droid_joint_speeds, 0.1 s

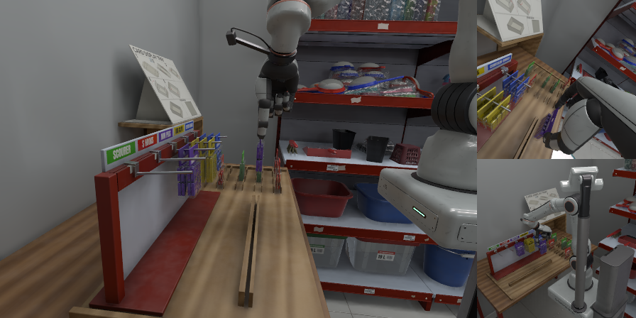R joints -8 3 118 -65 79 97, 525 -78 268, 7 -2 -100, 0 -100 2, 42, tips 21 23 177, 21 109 178, 9 64 89, -15 61 79, -31 59 72. Torso joints 588. Base. Camera 518 644 356, 9 -97 -24, -99 -10 4

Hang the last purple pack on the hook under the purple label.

[-0.43, 0.46, -0.48, 0.01, 0.31, 0.18, 0.80, 0.000, 0.000, 0.000, 0.000, 0.000, 0.000, 0.000, 0.000, 0.000, 0.000, 0.000, 0.000, 0.000, 0.000, 0.000, 0.000, 0.000, 0.000, 0.00]
